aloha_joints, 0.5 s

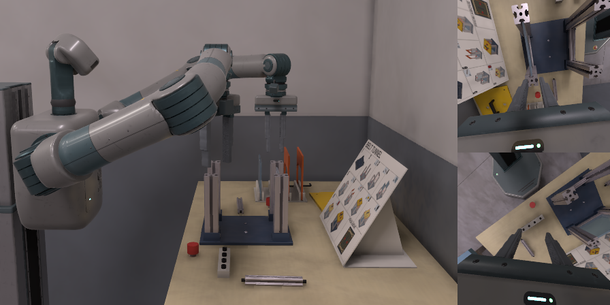R joints 115 30 -81 112 -61 101 -51, 473 -98 277, 0 0 -100, 68 73 0, 64. L joints 121 34 -107 85 115 -94 -42, 646 228 247, 0 0 -100, -100 0 0, 30. Torso joints 553. Base. Camera 519 -1511 580, -1 98 -20, 100 1 0
[2.113, 0.600, -1.866, 1.482, 2.006, -1.634, -0.741, 0.24, 2.015, 0.521, -1.419, 1.947, -1.070, 1.754, -0.891, 0.50, 0.553, 0.000, 0.000, 0.000]

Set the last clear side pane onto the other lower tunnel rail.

[2.130, 0.874, -1.922, 1.487, 1.907, -1.689, -1.002, 0.24, 2.016, 0.520, -1.419, 1.946, -1.069, 1.755, -0.892, 0.50, 0.553, 0.000, 0.000, 0.000]
